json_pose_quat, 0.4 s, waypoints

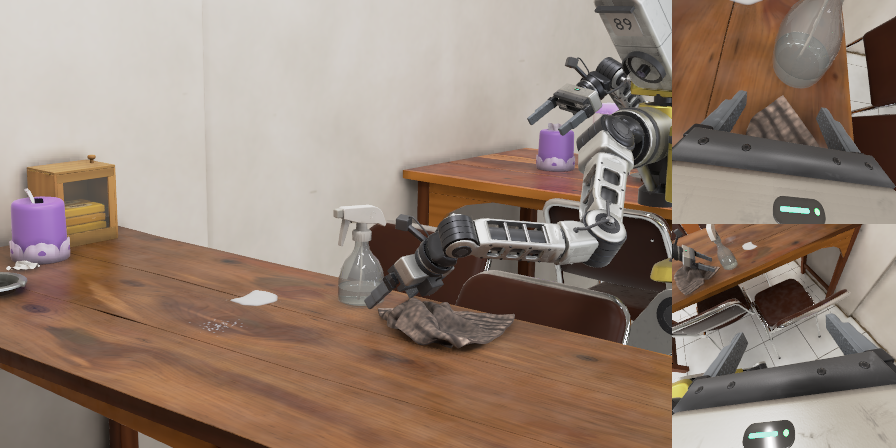R 330 -7 284, 34 76 -55, 93 -34 10, 110. L 202 706 36, 74 -4 -67, -6 -100 0, 98. Camera -1032 2164 583, 67 -71 -21, -73 -69 0
{"right": {"position": [0.330, -0.007, 0.284], "rotation": [0.234, -0.710, -0.523, -0.410], "gripper": 0.110}, "left": {"position": [0.202, 0.706, 0.036], "rotation": [0.012, 0.913, -0.027, 0.407], "gripper": 0.098}}

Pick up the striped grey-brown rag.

{"left": {"position": [0.209, 0.707, 0.019], "rotation": [0.010, 0.914, -0.027, 0.405], "gripper": 0.044}}
